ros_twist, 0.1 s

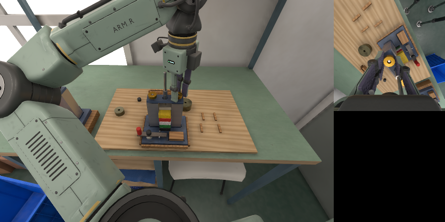R 540 -156 180, 1 0 -100, -61 79 -1, 26. Base. Head -17 47. Camera 232 -24 454, 65 -20 -73, -30 -95 0

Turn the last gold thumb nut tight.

twist: {linear: {x: -0.001, y: 0.004, z: -0.002}, angular: {x: 0.04, y: -0.02, z: -1.24}}
gripper: {position: 0.036}
cmd_vel: {linear: {x: 0.000, y: 0.000}, angular: {z: 0.00}}
head: {pan: 0.00, tilt: 0.00}
